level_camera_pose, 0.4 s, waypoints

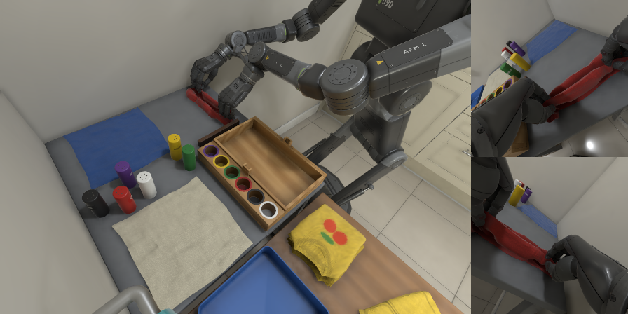R -86 582 793, -31 91 -26, -70 -40 -59, 0, tips 15 49 120, 22 59 125, 4 57 124, -12 54 122, -28 56 109. L 18 582 668, -4 100 6, 78 0 62, 0, tips 17 -47 122, 17 -60 127, 4 -52 124, -13 -49 122, -27 -51 109. Base. Camera 608, 6 78 62, 100 -8 0
R479646448469591474430460441000t500500500i500500500m500500500r500500500l500500500 L505646417496600506578500562000t500500500i500500500m500500500r500500500l500500500 B500500500

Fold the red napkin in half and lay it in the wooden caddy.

R479646449t504519490i499483494m501493497l500501500 L505646417496600505578500562000t501486493i503517494m500504498r500499500l500499500 B500499500
